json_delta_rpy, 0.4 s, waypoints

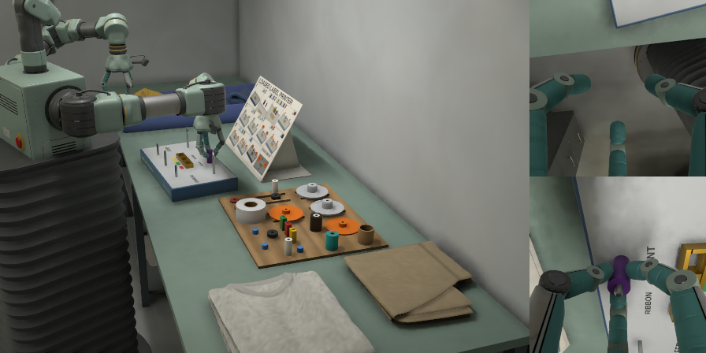R 570 -60 88, 7 -1 -100, -62 78 -5, 16, tips 0 -14 146, 15 9 146, -15 9 146. L 413 242 259, 0 0 -100, 0 -100 0, 61, tips 0 39 146, 33 -19 147, -33 -19 147. Base. Camera -624 -1699 866, 61 69 -40, 75 -66 0

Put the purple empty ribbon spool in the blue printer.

{"right": {"position": {"x": 0.0, "y": 0.2, "z": 3.5}, "grip": 0.10, "thumb": {"thumb_x": 0.0, "thumb_y": -1.1, "thumb_z": 0.0}, "index": {"index_x": 1.0, "index_y": 0.0, "index_z": 0.0}, "middle": {"middle_x": -1.1, "middle_y": 0.1, "middle_z": 0.1}}, "left": {"position": {"x": 0.2, "y": 0.0, "z": 0.0}, "rotation": {"roll": 0.1, "pitch": 0.0, "yaw": 0.0}, "thumb": {"thumb_x": 0.0, "thumb_y": 0.3, "thumb_z": 0.3}, "index": {"index_x": 0.3, "index_y": 0.3, "index_z": 0.1}, "middle": {"middle_x": 0.3, "middle_y": 0.5, "middle_z": 0.1}}, "base": {"forward": -0.1, "left": 0.0, "turn_left": 0.0}}
